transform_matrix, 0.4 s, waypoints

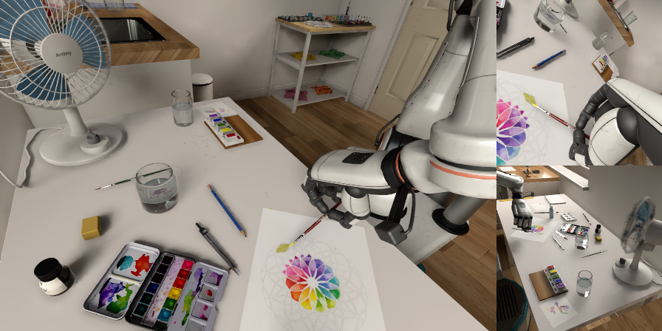R 354 48 45, -20 -4 -98, 18 -98 0, 0, tips 24 56 155, 27 77 156, 9 64 89, -15 61 80, -31 58 73. Base. Camera 686 247 436, -41 -66 -63, -87 48 7
matrix: 0.963 0.176 -0.205 0.354 0.171 -0.984 -0.041 0.048 -0.209 0.005 -0.978 0.045; gripper: 0.000; thumb: 0.024 0.056 0.155; index: 0.027 0.077 0.156; middle: 0.009 0.064 0.089; ring: -0.015 0.061 0.080; little: -0.031 0.058 0.073
base: 0.000 0.000 0.000

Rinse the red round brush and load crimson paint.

matrix: 0.963 0.176 -0.205 0.364 0.171 -0.984 -0.042 0.050 -0.210 0.005 -0.978 0.040; thumb: 0.026 0.061 0.152; index: 0.028 0.072 0.153; ring: -0.014 0.061 0.080; little: -0.031 0.059 0.073
